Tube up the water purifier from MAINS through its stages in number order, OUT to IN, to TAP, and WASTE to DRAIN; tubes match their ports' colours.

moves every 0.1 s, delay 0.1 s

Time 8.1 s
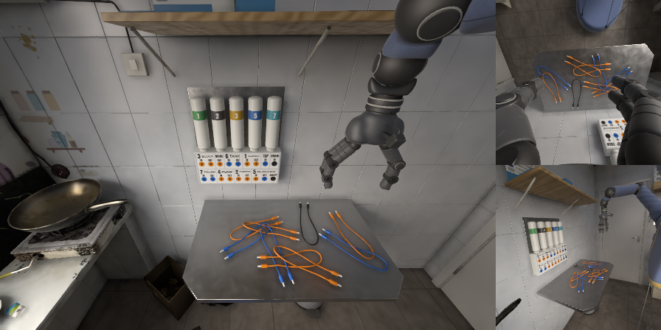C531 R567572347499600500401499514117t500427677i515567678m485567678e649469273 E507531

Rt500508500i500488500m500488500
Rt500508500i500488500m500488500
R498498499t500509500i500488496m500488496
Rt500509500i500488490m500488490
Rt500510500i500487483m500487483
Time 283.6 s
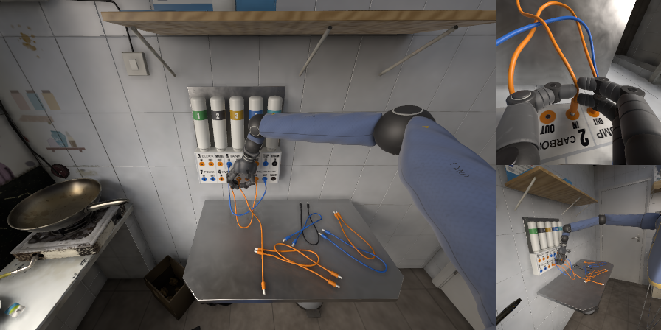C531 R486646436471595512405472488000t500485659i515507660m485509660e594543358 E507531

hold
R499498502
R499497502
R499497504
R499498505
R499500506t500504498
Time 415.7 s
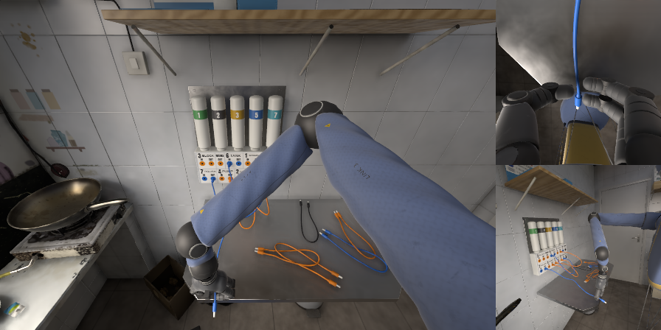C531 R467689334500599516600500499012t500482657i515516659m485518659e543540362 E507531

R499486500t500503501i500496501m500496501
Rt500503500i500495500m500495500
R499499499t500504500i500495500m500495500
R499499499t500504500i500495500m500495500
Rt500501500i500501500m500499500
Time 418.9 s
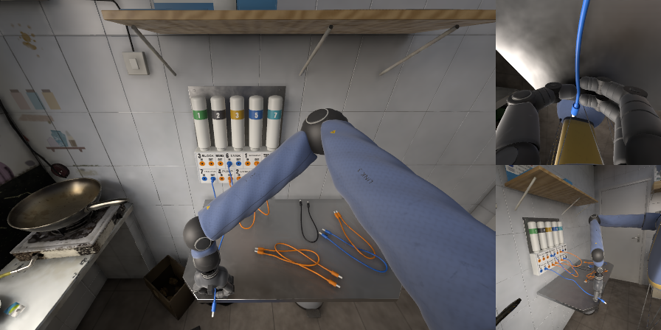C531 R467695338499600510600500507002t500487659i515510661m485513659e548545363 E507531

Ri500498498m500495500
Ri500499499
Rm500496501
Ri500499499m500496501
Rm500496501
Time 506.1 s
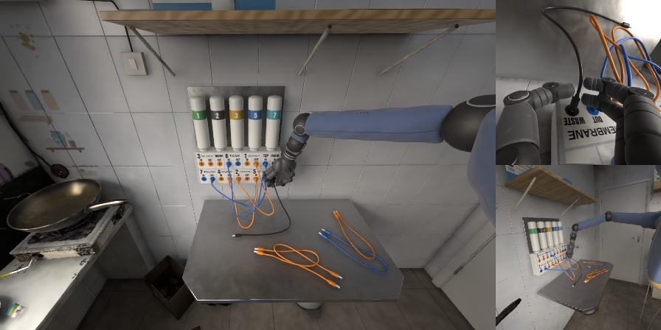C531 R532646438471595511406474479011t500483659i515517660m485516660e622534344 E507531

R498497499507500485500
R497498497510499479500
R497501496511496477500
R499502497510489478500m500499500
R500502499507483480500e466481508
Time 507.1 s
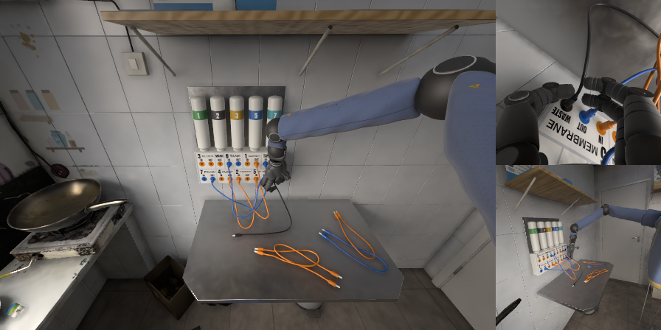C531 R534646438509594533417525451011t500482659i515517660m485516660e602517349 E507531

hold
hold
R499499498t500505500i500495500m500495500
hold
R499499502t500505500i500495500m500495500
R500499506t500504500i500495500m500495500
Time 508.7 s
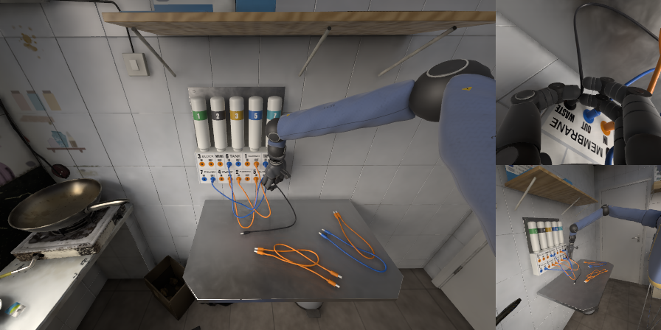C531 R534647443510594533417526450000t500492657i515515661m485513660e600519351 E507531

R501499508499502500500
Rt500502499i500492497m500492498
hold
R500499507t500503499m500491498
R499500504
R497502502t500504498i500492496m500490497
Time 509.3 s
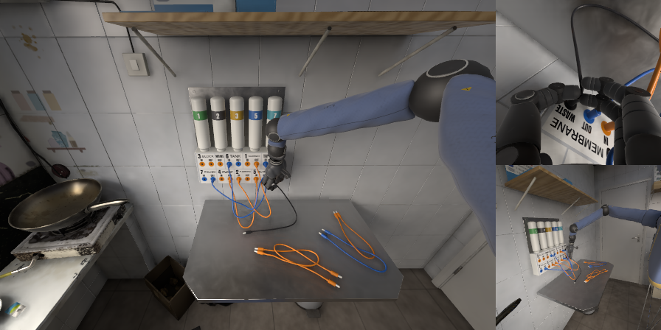C531 R534647443510594533418526450000t500492656i515514661m485513660e600519351 E507531

R497502504i500492496
R498502507t500505498i500492496m500491497
R499501508t500506498i500491496m500491497e492501503
R500500509m500490497e493502503
R501501509t500506497m500489496e495504503
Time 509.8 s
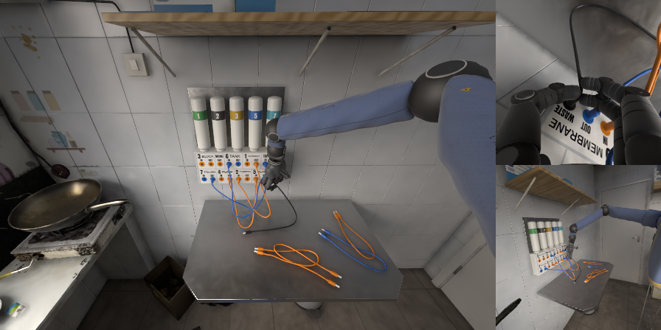C531 R533647443509594533417526450000t500492656i515513660m485512659e600519351 E507531

R501502509
R500503509t500506496i500490495
R499503509
R499502510
R499501510t500507496i500489495m500487495
hold
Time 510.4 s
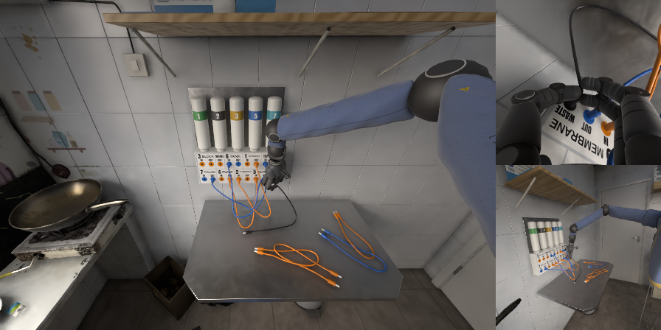C531 R534647444509594533417526450000t500493655i515513660m485513659e600519351 E507531

hold
R499499503t500508496i500488495m500486495
R499498497
R499499497t500503497i500493496m500491496
R499499498t500493501i500502498m500502499
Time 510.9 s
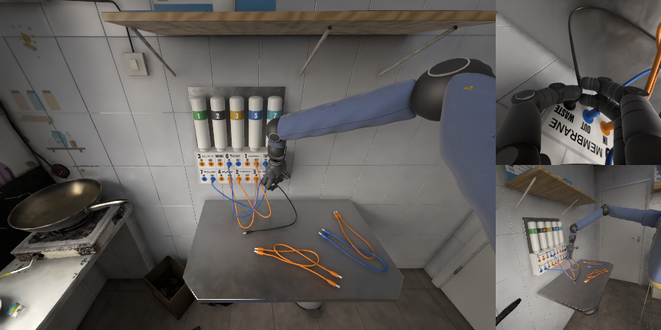C531 R534647442509594533417526450000t500492656i515511660m485511660e601518350 E507531

Rt500487503i500508500m500509501
Rt500486504i500509500m500510501
Rt500491502i500507501m500511502
Ri500505501m500509502
Rt500500499m500509502
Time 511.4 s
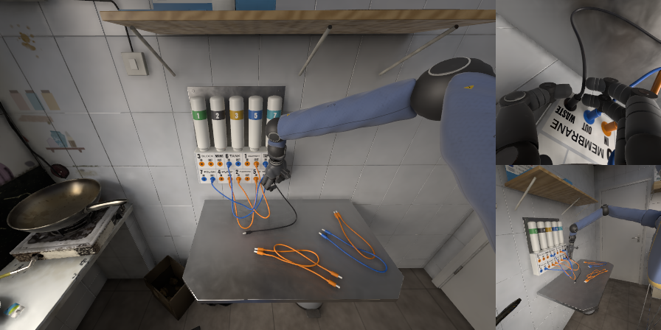C531 R534647441510594533417526451019t500478659i515521660m485517659e600518349 E507531

R497496496
R497486488m500508502
R497473478i500499500
R498460467i500498500e514473484
R498453460t500500501m500501501e516468480
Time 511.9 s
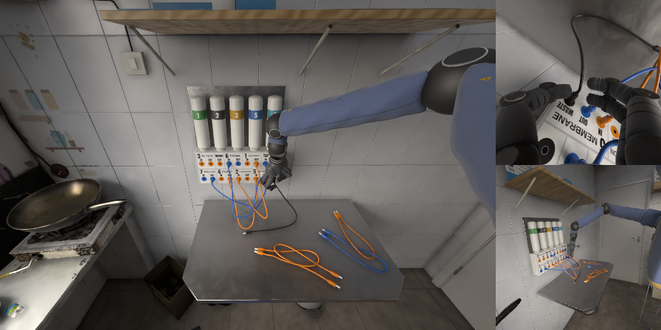C531 R534640435510594533417526451023t500478658i515523660m485525661e603514346 E507531

R496446464499496499500m500499500e513466479
R493444470498490498500i500499500m500496499e510465478
R482454466497485497500m500495499e503468481
R472467458497480496500m500496499
R465483451498478495500
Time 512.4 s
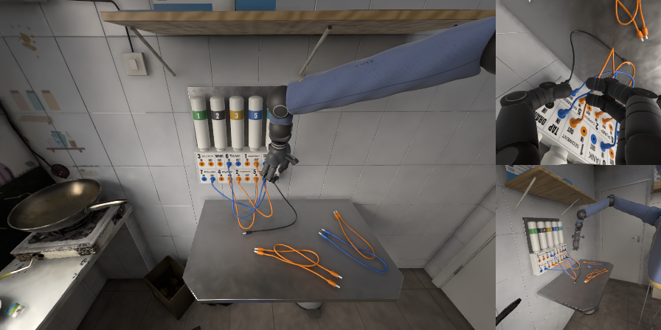C531 R529614417507594533427527438021t500478659i515521660m485522661e608495335 E507531

R462492447498477495500e492486495
R462499446498477496500e489488497
R462500446498477496500e487490499
R462506446499478496500e483494503
R464515449500478496500e481499507
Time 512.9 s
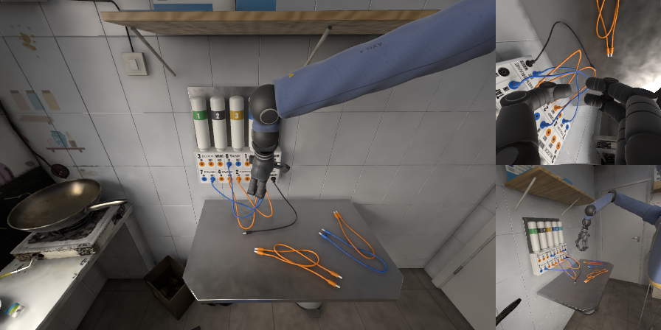C531 R509612389501594533461531413020t500478659i515521660m485521660e603486332 E507531

R472532460500477496500e483511514
R481548473500477496500e487526521
R490559485500477496500e493537525
R496562494501478496500e499544525
R498562501501481497500e502547524
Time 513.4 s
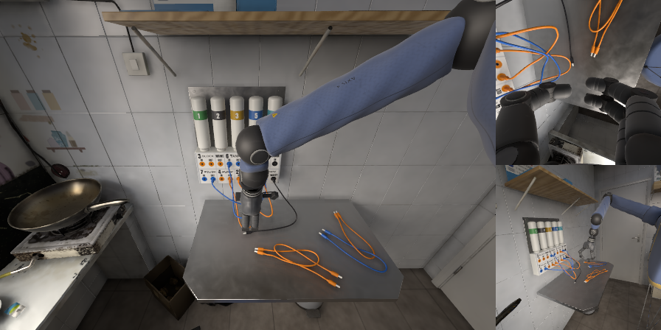C531 R499635374495594534503534406020t500478659i515521660m485521660e594493340 E507531

R499562505501486498500e502550523
R499557515501492499500e502549521
R499549523e502544517
R499535525e503532511
R500522521501500501500e503521506
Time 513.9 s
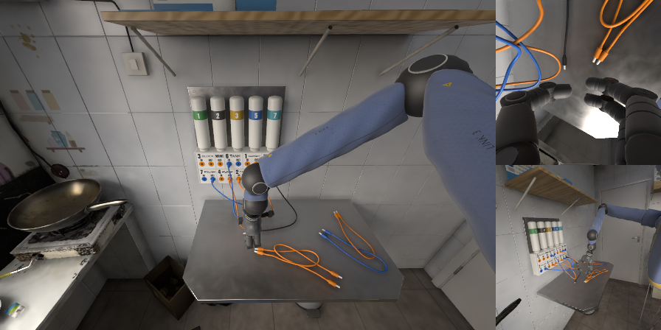C531 R498666381492594533521534408020t500478659i515521660m485521660e592517352 E507531

R499509512e505510502
Re502506501
R499498499500500500500
hold
hold
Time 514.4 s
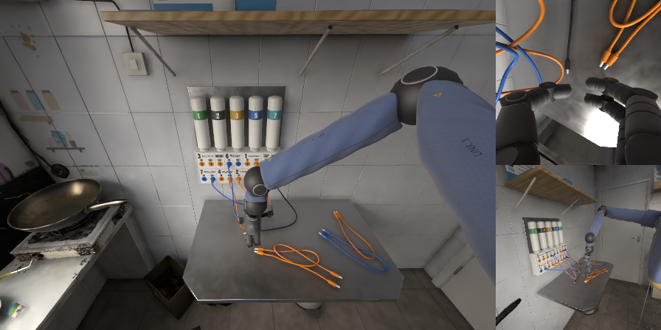C531 R499669386491594534521535409020t500478659i515521660m485521660e592522353 E507531

hold
hold
R499499500
R499500500
hold
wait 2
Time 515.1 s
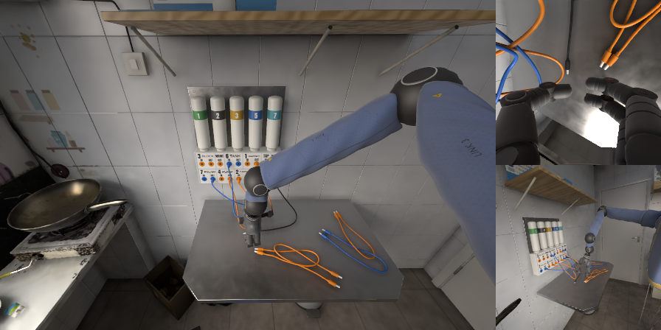C531 R499670386491594534521535409020t500478659i515521660m485521660e592522353 E507531

R503509511497500500500
R508519523494499500500
R512525531492499500500
R513526534490498499500
R512528533490498499500e508540506
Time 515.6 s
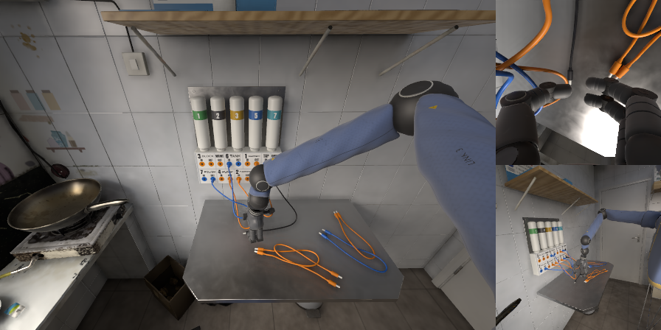C531 R503679396491597524522526406020t500478659i515521660m485521660e595528354 E507531

R510529529492499500500e506543506
R507529518495500500500
R503524509
R500518502t500500499
R499512499
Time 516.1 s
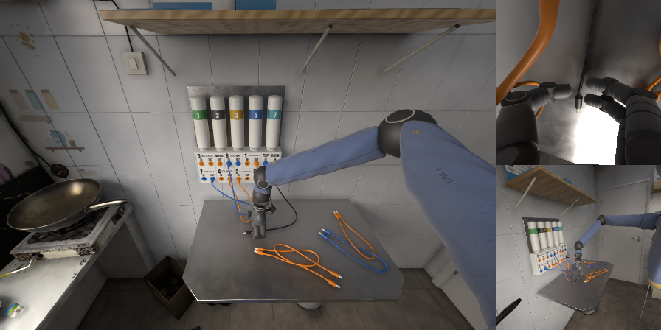C531 R507693406492599513523515404020t500478659i515521660m485521660e596544357 E507531

R499506499
hold
hold
Ri500502502
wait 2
R499500500i500502503
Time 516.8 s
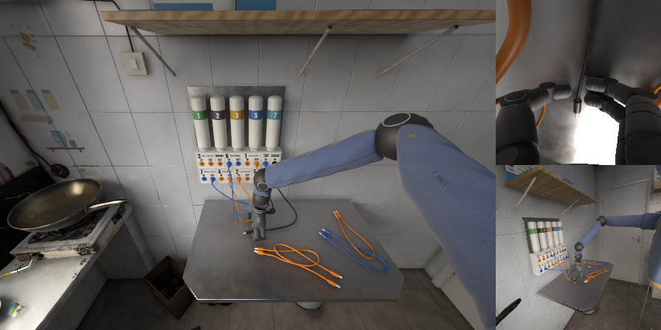C531 R507695407492599513523515404019t500478658i515520659m485521660e595547358 E507531

R499499500t500505500i500497502m500495500
hold
Ri500496501m500495500
Rt500503500i500496500m500495500
Rt500503501i500496501m500495501
Ri500496501m500495500
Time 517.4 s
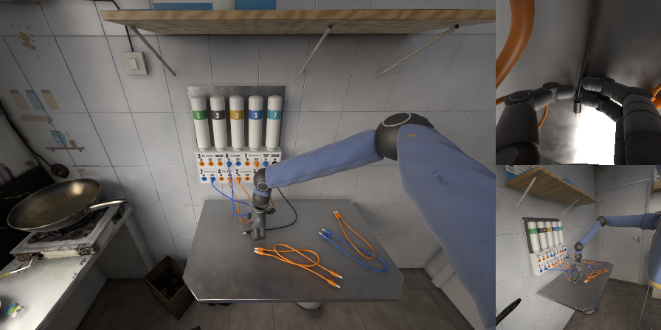C531 R507695407492599514523515404008t500484658i515514659m485514660e595547357 E507531

Rt500504500i500496501m500495500
Rt500504500i500496501m500494500
Rt500505500i500495501m500499500
Rt500501499i500495500
Ri500494500m500501499
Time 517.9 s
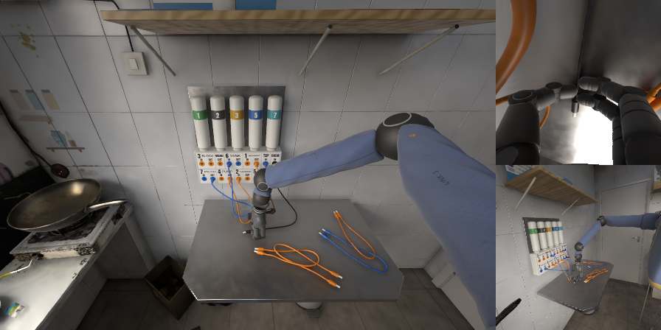C531 R507695407492599514523515404000t500487660i515510661m485510661e595547357 E507531

Rt500503498i500498499m500497499
Rt500505497i500498498m500496498
Rt500506497m500495498
R499498499m500496498
R499493499t500504498i500499499m500498499
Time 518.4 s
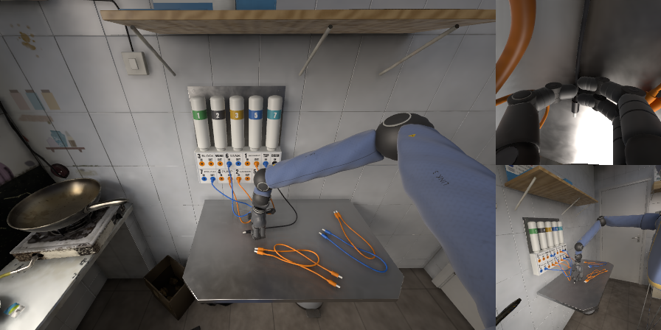C531 R507695407492599514523515404000t500487659i515508660m485509660e595547357 E507531

R500487499m500498499
R500481499
R499477499
R498476499e503484497
R499477500i500497499
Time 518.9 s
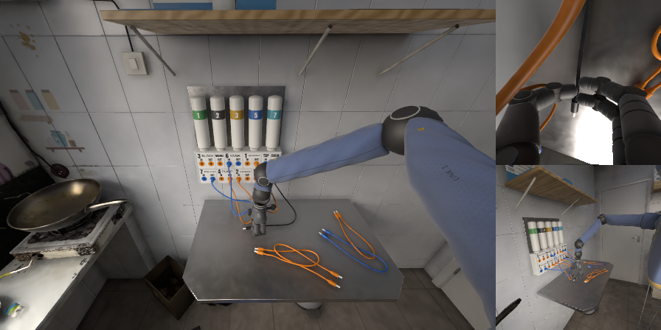C531 R507687406492599514523516404000t500487659i515510661m485509660e597542356 E507531

R499486500i500496498m500497498
Rt500505497
hold
hold
hold
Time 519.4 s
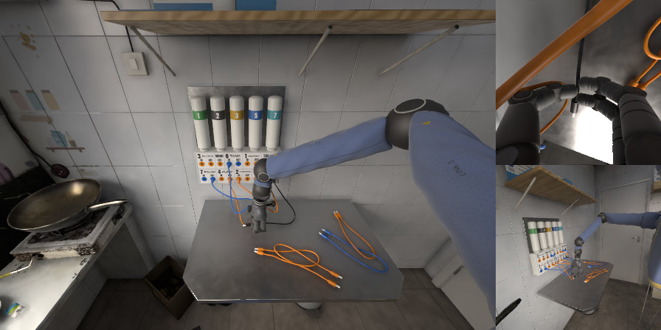C531 R507683406492599514523516404000t500487659i515509661m485509660e597538356 E507531

hold
R497498499
R493500499
R488502498
R483503496
R482503494
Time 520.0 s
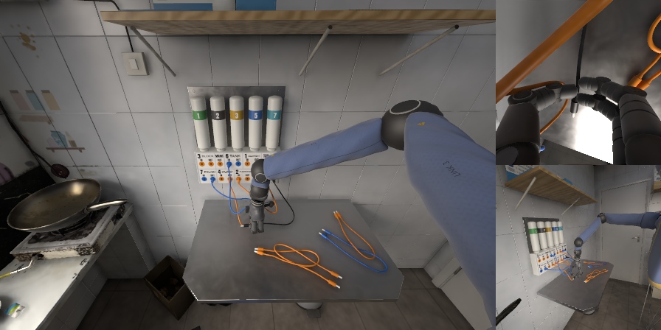C531 R504684406492599514523516404000t500487659i515509661m485509660e595539356 E507531

R483503491
R485501487
R487499484
R489497482e495498501
R490497482
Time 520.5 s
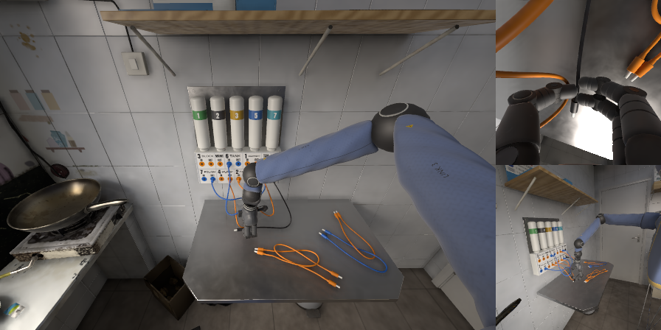C531 R496685400491599514523516404000t500487659i515509661m485509660e590541358 E507531

R492497487
R495498491
R498498496
R499499498
hold
hold
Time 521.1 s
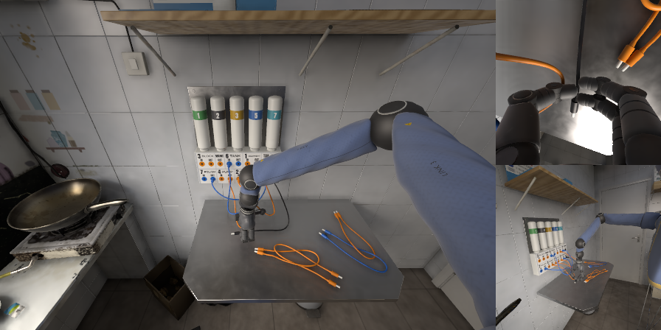C531 R494685395491599514523515404000t500487659i515509661m485509660e589540358 E507531

hold
R499495483
R499489468
R499475460e508483495
R500461463e509471492
R499447474499501499500e510462489
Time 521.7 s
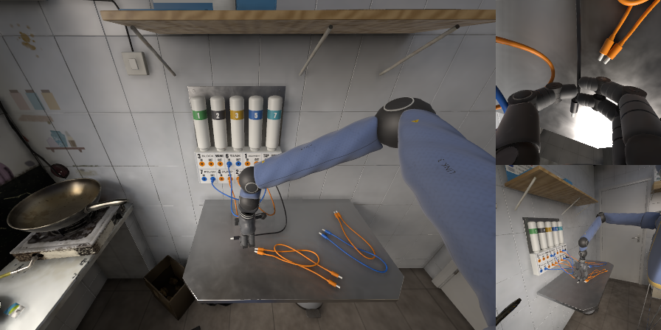C531 R493680384491599514523516404000t500487659i515509661m485509660e591536357 E507531

R499440487498505499500e508462488
R499435496496513500500e505462487
R499434500493522500500e504464487
R498435500492528501500t500504498e506469487
R498435501491532502500e509473486
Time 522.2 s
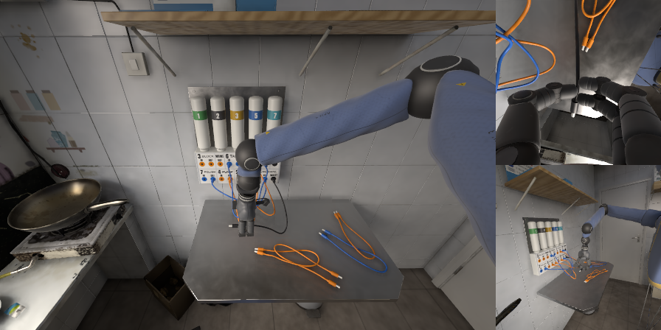C531 R494649378493599511505511401000t500487659i515509661m485509660e595515350 E507531

R501433503491534503500e514476485
R506436507492533504500e520481484
R518447519493533505500e529490484
R531462531494534506500
R541479539495533507500
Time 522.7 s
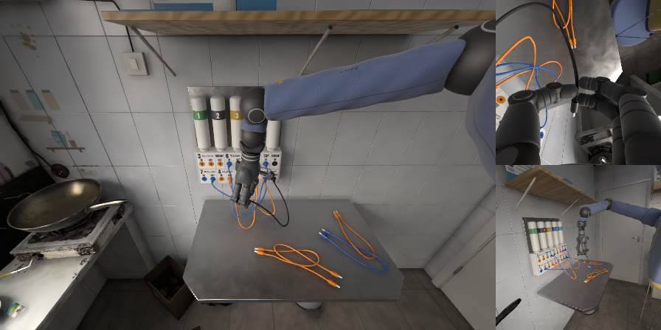C531 R497616381490599502448496414000t500487659i515509661m485509660e605503342 E507531

R545490543496533508500
R546497543497533508500e543524487
R544498543498532508500e540523486
R542500544499530508500e535524488
R538503545499527507500t500505497m500497499e527525492
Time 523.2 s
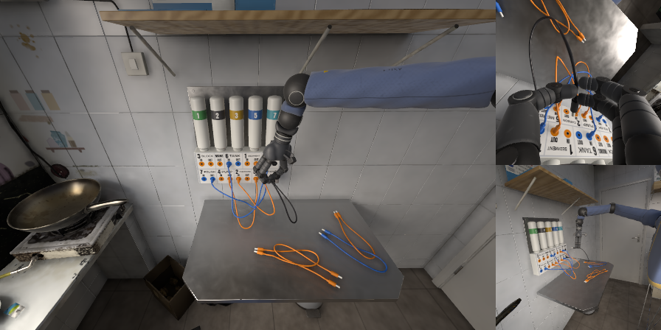C531 R521611404476597504410480460000t500487659i515509661m485509660e627513334 E507531

R527509545500519505500e510520501
R514515544500511503500e494517510
R501515536t500504498
R494514525
R493509515
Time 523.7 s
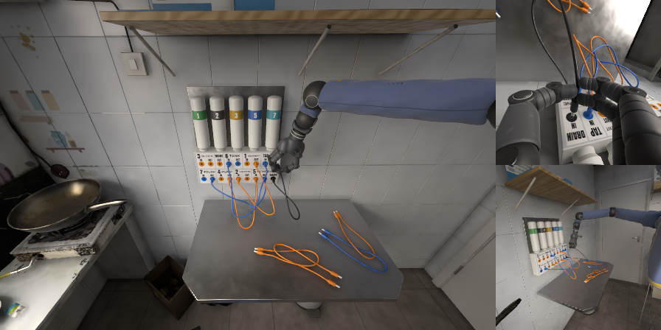C531 R533617427470595510405471489000t500487659i515509661m485508660e630522336 E507531

R494506508501500499500
R497502503t500505497
Rt500504497
hold
hold
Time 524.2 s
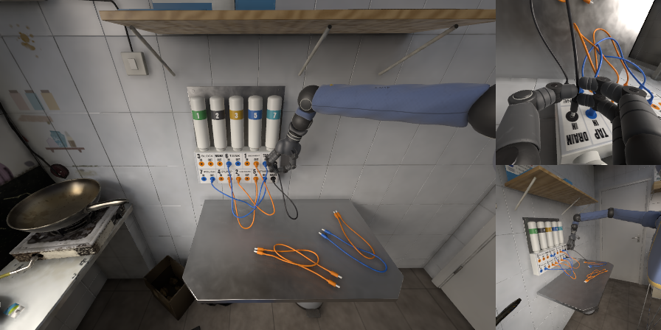C531 R532621432471595510405472489000t500487659i515509661m485508660e627524339 E507531

hold
hold
hold
R498498499
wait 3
R499500501
R499501503
R499502505
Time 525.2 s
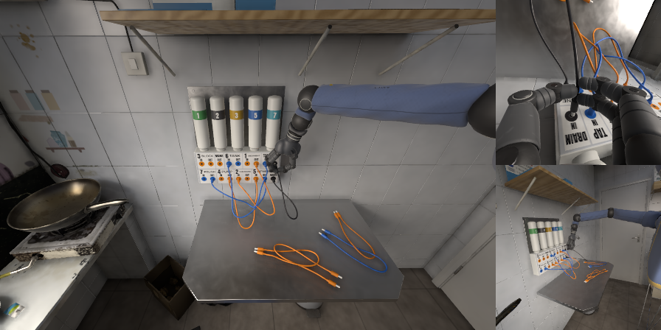C531 R532621432471595511405472489000t500487659i515509661m485508660e626524339 E507531

R499502505
hold
hold
hold
hold
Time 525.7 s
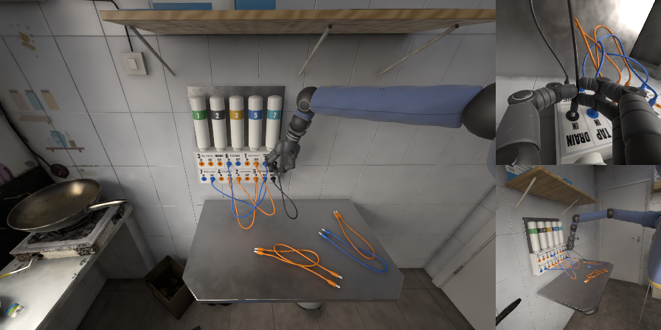C531 R532622434471595511405472489000t500487659i515509661m485508660e625525340 E507531

hold
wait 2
R499499500
R498499501
R498500501
R498500501
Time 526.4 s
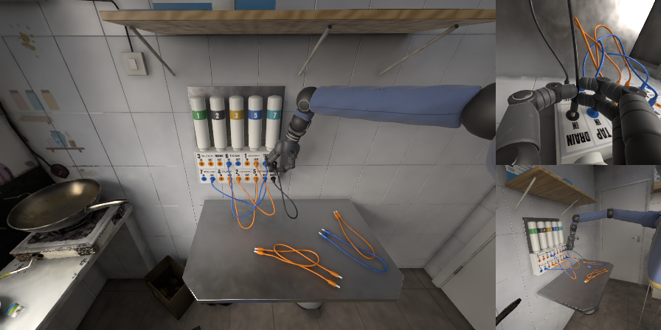C531 R532622435471595511405472489000t500487659i515509661m485508660e625525340 E507531

R499500502
R498500502
R498500502
hold
R499498501
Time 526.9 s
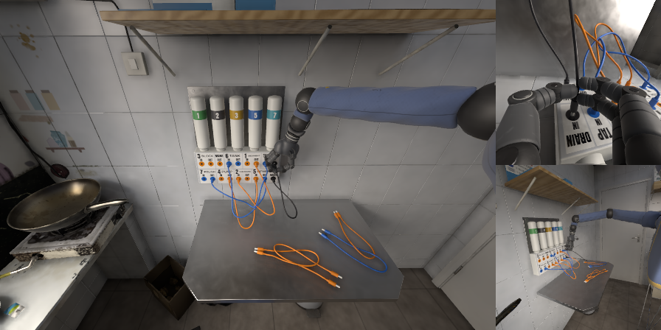C531 R531623436471595511405472489000t500487659i515509661m485508660e624526341 E507531

R499497502
R499497502
hold
hold
hold
R499499503
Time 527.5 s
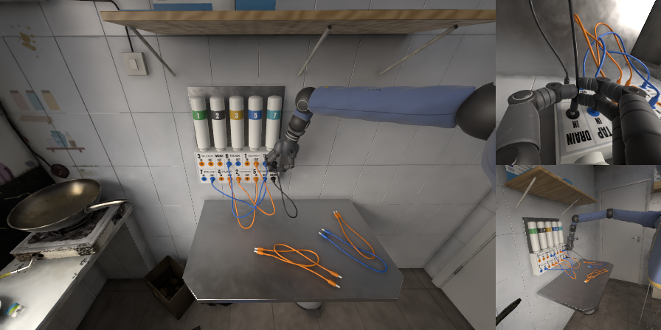C531 R532623437471595511405472489000t500487659i515509661m485509660e623526341 E507531

R498500504
R498498504
R498495504
R499496505
R499500506
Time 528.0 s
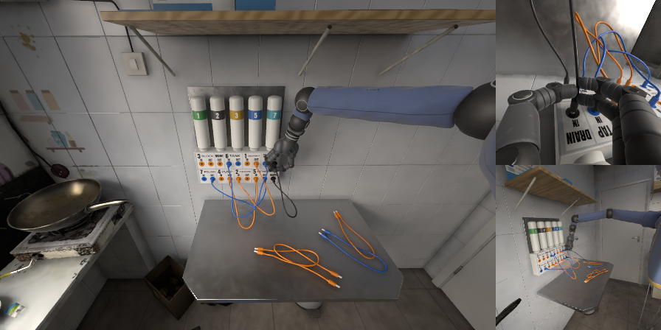C531 R531622438471595511405472489000t500487659i515509661m485509660e622526342 E507531

R499500506
R499498507
Rt500504498
hold
hold
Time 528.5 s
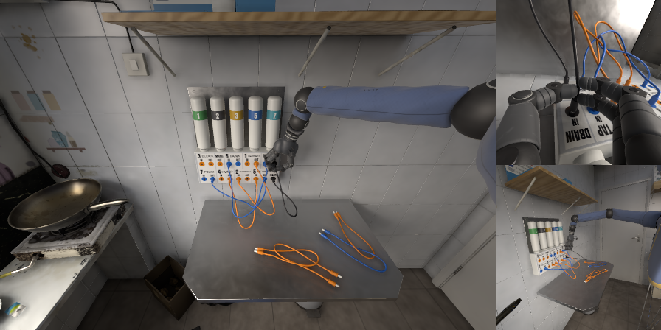C531 R531622439471595510405472489000t500488659i515509660m485509660e622526343 E507531

R500498505
R500499504
R500499503t500501498i500499499m500499499
Rt500498499i500504499m500503500
Rt500495499i500506499m500506500
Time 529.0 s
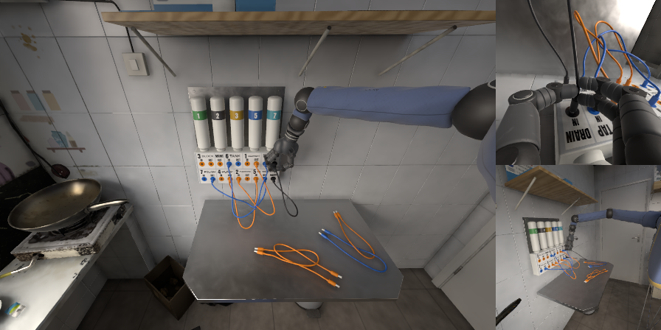C531 R531623438471595511405472489000t500488659i515509660m485510660e622526343 E507531

Rt500495500i500506500m500506501
R498497503i500504500m500506501
Ri500502500
Rm500501500
R499497497501500499500
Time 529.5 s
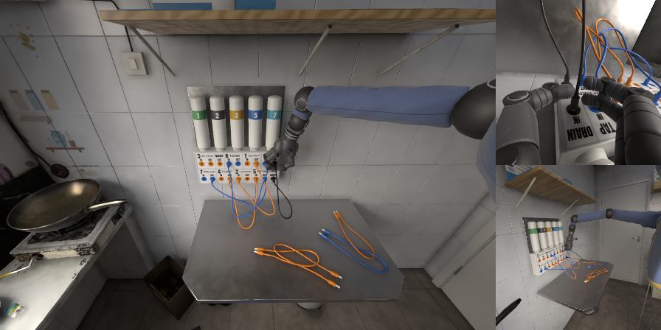C531 R531623439471595511405472489012t500482658i515517660m485517660e622526342 E507531

R499498497504498494500i500499500
R499500497507496488500e485483503
R499500497509495483500
R499500496510494480500
R500500496510491480500
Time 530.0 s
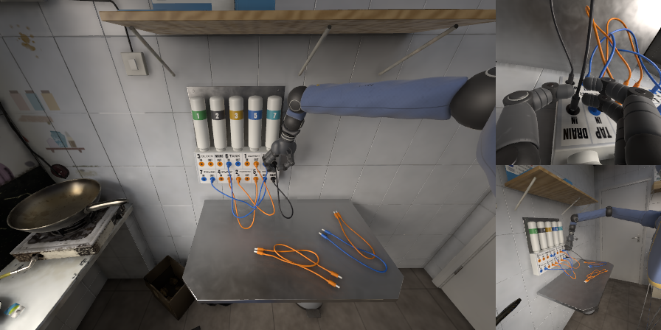C531 R532623438488597520402492481012t500482659i515516660m485517660e614517343 E507531

R500500497509488482500
R502500498506485485500
R502501499504482487500
R501501500502484490500e488491501
R500501499501489493500
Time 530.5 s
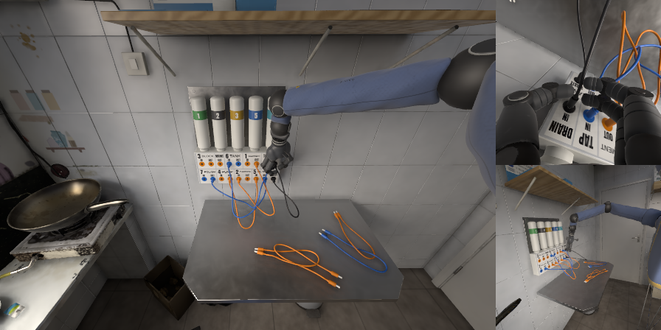C531 R533623438507595531411520460012t500482659i515517660m485516660e607510344 E507531

R500500499500494496500
R500500499
hold
Rm500500501
hold
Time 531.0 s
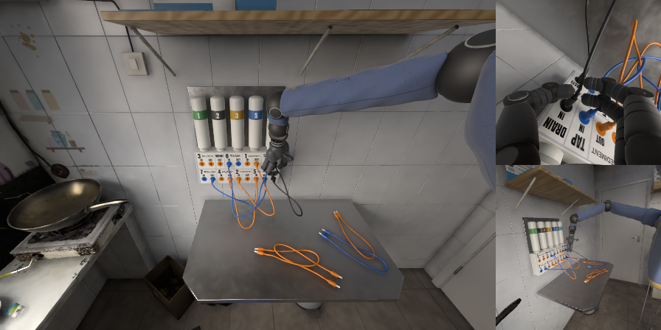C531 R534623438510594533417526451012t500482659i515517660m485516660e604507344 E507531

hold
hold
R499499499t500505500i500494500m500495500
hold
R499500502t500505500m500494500
